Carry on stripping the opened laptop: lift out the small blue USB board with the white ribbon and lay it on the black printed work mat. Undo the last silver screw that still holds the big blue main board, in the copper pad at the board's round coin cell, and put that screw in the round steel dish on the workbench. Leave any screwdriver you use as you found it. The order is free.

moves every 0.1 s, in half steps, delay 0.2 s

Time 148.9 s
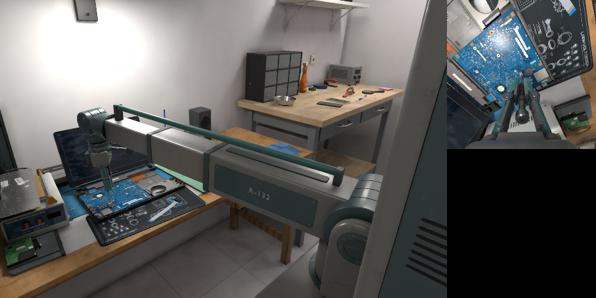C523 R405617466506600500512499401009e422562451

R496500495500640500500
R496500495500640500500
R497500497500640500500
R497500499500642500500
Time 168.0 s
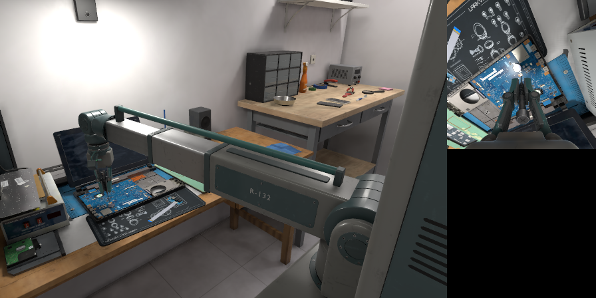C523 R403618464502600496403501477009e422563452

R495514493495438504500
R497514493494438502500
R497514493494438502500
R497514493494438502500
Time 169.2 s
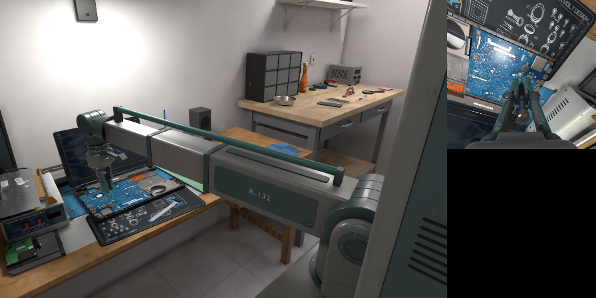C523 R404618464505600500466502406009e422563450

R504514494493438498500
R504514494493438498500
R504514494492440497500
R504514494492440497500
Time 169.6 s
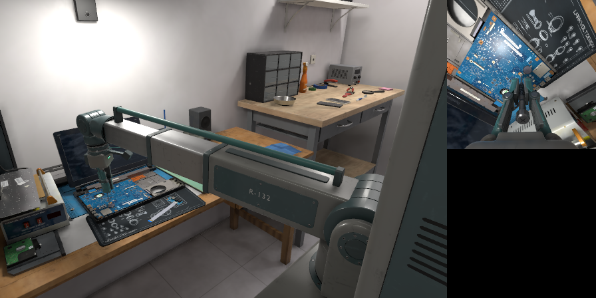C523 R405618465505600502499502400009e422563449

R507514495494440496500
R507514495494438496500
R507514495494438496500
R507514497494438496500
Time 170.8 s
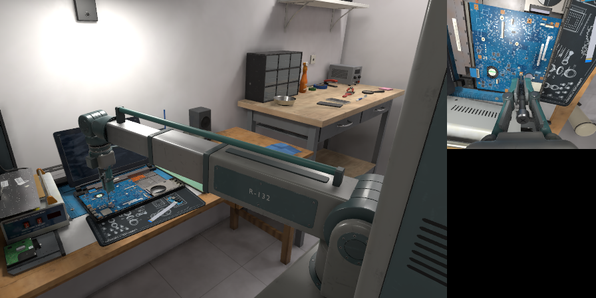C523 R405618466502600505583501444009e424563449

R505514502499440492500
R506514504500440494500
R506514504500440494500
R506514504500440494500
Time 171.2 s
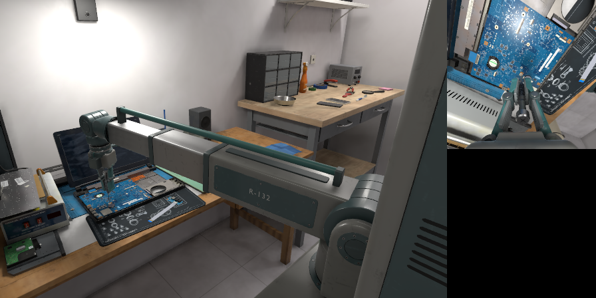C523 R404618466500600506597501475009e425563449

R504514505502438493500
R505514507502438493500
R505514507502438495500
R505514507502440495500
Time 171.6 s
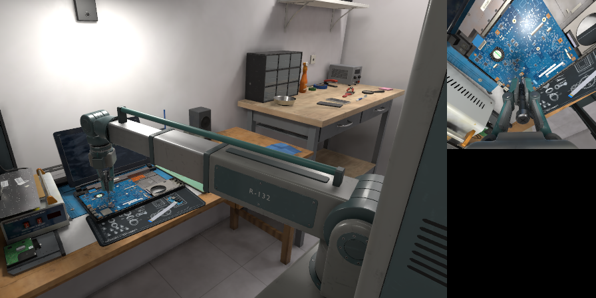C523 R404618466499600505600501508009e425563449

R503514507504440494500
R503514507504440494500
R500514506505440496500
R500514506503444497500
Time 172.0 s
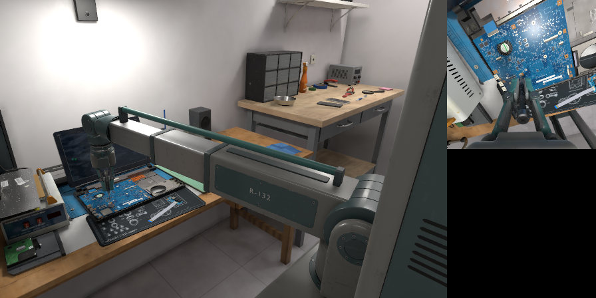C523 R404618467497600505592501540009e426563450

R503514507503458497500
R503514507
hold
hold
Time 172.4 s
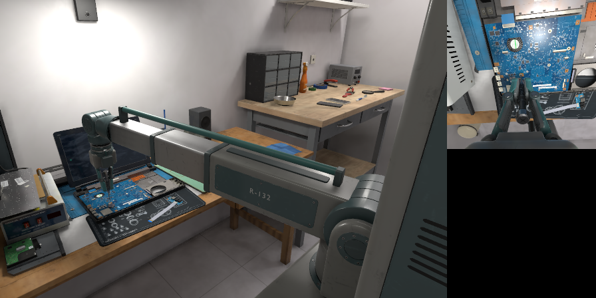C523 R403618467496600504575501566009e426563450

hold
R501508502
R497504497
R497498497
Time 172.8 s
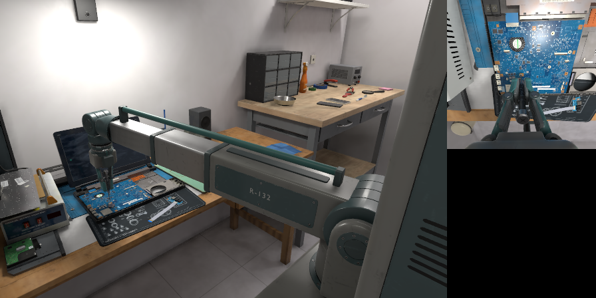C523 R403618467496600503572501569009e426563451

R499494496
R499488498
R500484500
R500486500
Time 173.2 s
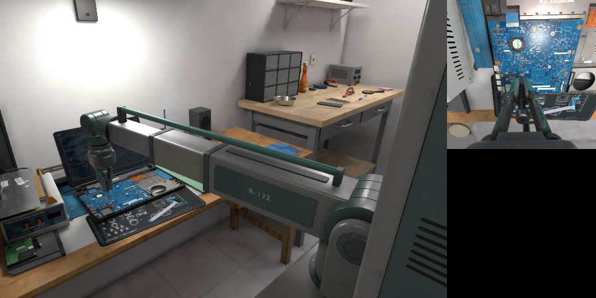C523 R403618466497600505572499569009e425562449

hold
hold
R500500500
hold
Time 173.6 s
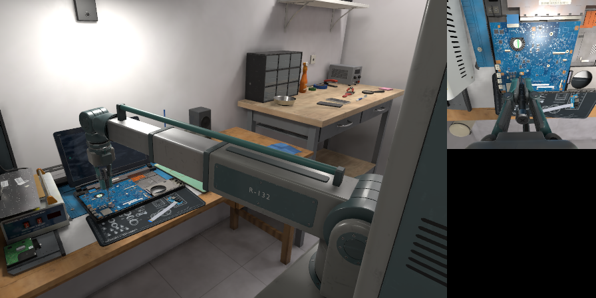C523 R403616466497600505572499569009e425561449

hold
R500494500
R500484500500504500500
R505468502501510502500
R512454508503522503500
R528442521505540507500
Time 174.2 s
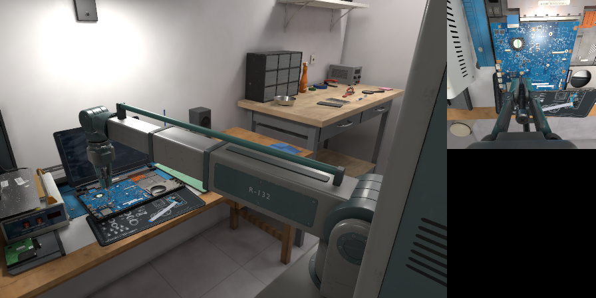C523 R403615466497600505573499568009e425560449

R544434534509560512500
R565432550510582520500
R580436561513600527500
R589438568511610534500
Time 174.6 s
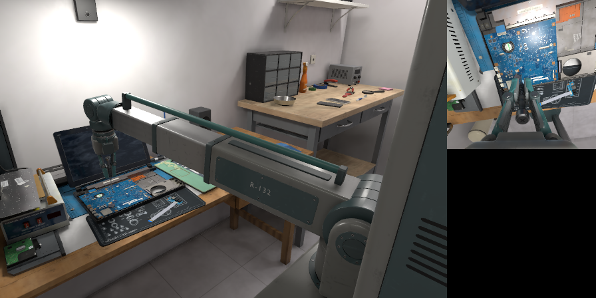C523 R407605470494599509587500549009e429553450

R593440571511614539500
R593440571506614543500
R595442572505614545500
R597444578501612547500
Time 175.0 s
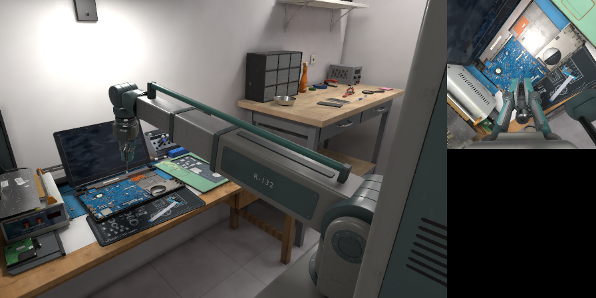C523 R421595481485597521598517492009e446545452

R602446584498610548500
R606452594495606547500
R610456603492606546500
R612460609491604547500
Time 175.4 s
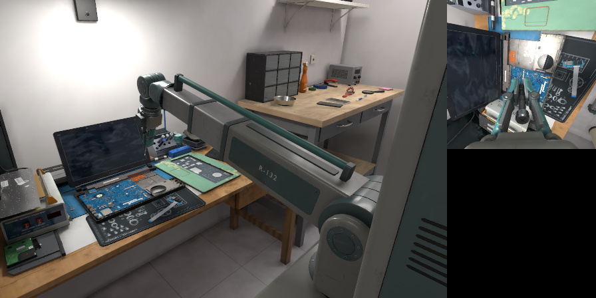C523 R437586494477591534567540438009e464540456

R613462612489602547500
R616462613489602549500
R616462613489600549500
R616462613488600552500
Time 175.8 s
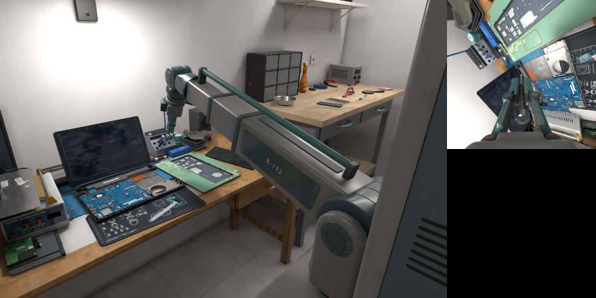C523 R455579512476587542510545412009e481536466

R616462613489598554500
R616464613489596558500
R616464613489596560500
R616466613489594560500
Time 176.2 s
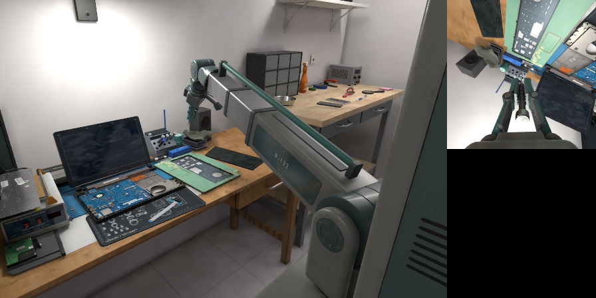C523 R474573530476583550450533420009e496532479

R616470613489594560500
R617476615489592560500
R617482615489590560500
R617486617491588559500
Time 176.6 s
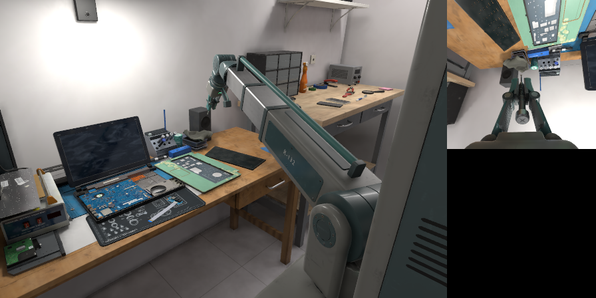C523 R492568549477579557410504457009e512530492

R619490616491588559500
R619492616492588561500
R619494616493586563500
R617494617495586564500
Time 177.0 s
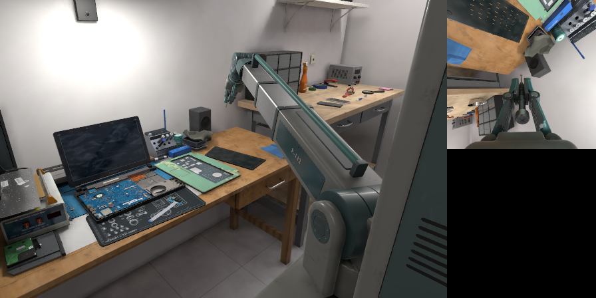C523 R511566568481575563405471506009e526529507

R618492619496584566500
R617492617496584566500
R617492615499582567500
R609494607499574563500
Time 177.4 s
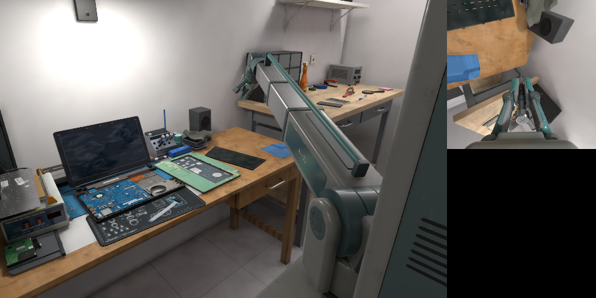C523 R530564588485572568434442548009e540529523

R598494595501566558500
R574496572501550545500
R552496550502536532500
R528498528
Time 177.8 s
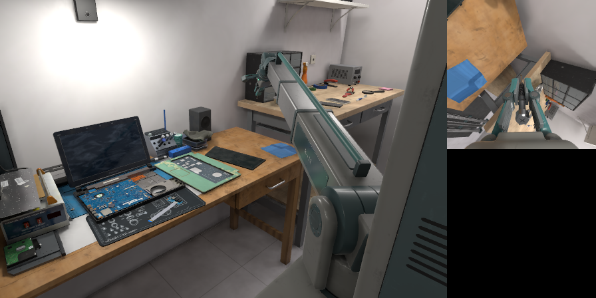C523 R547563605490568572482427566009e553530538

R513498512501510508500
hold
hold
hold
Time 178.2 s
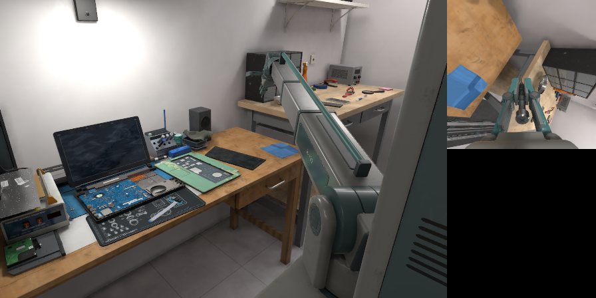C523 R552563610491567574498426567009e558530544

hold
B500493500
B500482500
B500468500
B500456500
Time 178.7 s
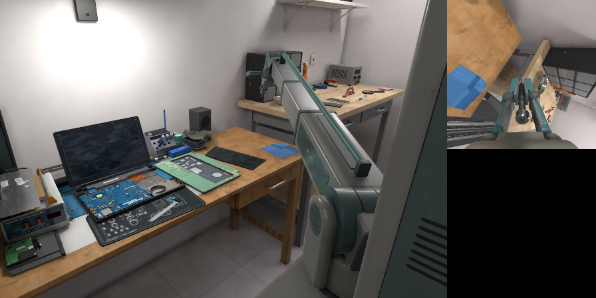C523 R553563611492567574498426567009e558530544

B500446500
B500439500
B500434500
B499433500
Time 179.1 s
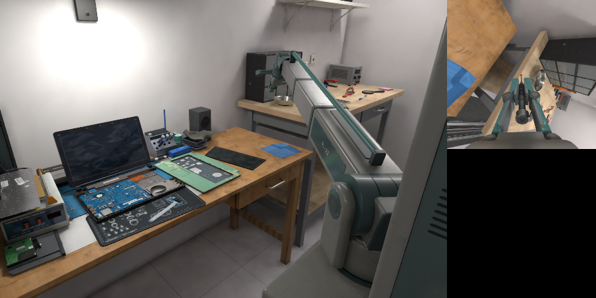C523 R567563624492567574498426567009e570530555

B499435500
B500440500
B500447500
B500457500
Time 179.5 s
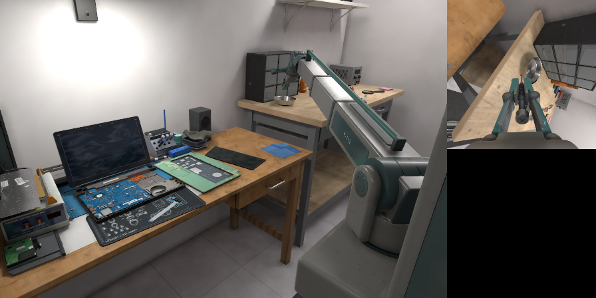C523 R588563642491567574498426567009e591530574

B500468500
B500481500
hold
hold
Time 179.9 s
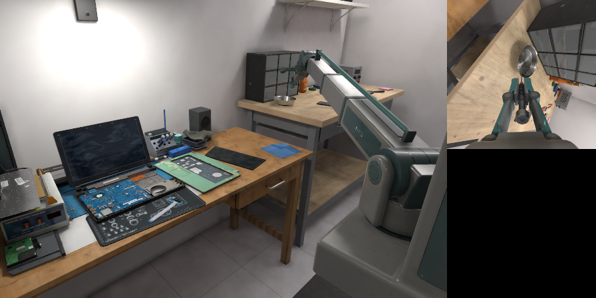C523 R600563654491567574498426567009e605530587

hold
hold
hold
hold
